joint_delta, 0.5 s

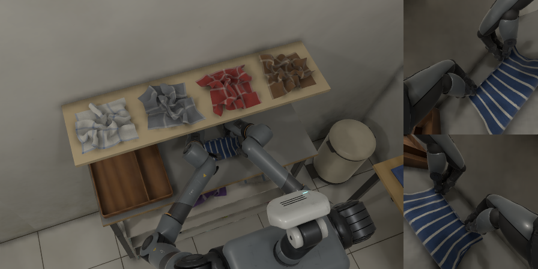R joints 13 13 -22 95 11 -53 9, 628 -116 57, 19 7 -98, 92 34 21, 0, tips 15 40 125, 24 50 125, 6 51 126, -13 48 121. L joints 28 20 -47 88 6 -51 40, 630 7 58, 18 -7 -98, -92 34 -20, 0, tips 16 -41 125, 24 -53 126, 6 -50 126, -13 -48 121. Torso joints 645. Base. Camera -73 291 1501, 44 -19 -88, -34 -94 3

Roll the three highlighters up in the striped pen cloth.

R504500500494502501500501t505525491i499487495m500491495r500500500 L503499501494503502498501t502486496i499508497m500506497r500500500 B500500500
